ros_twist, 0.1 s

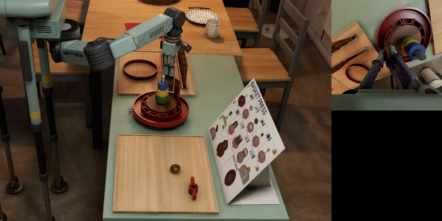R 676 -62 189, 0 0 -100, -45 -89 0, 11. Base. Camera 525 -1712 1187, 7 80 -59, 100 -4 7

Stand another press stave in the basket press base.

twist: {linear: {x: 0.005, y: -0.001, z: -0.056}, angular: {x: 0.00, y: 0.00, z: -0.03}}
gripper: {position: 0.000}
cmd_vel: {linear: {x: 0.000, y: 0.000}, angular: {z: 0.00}}
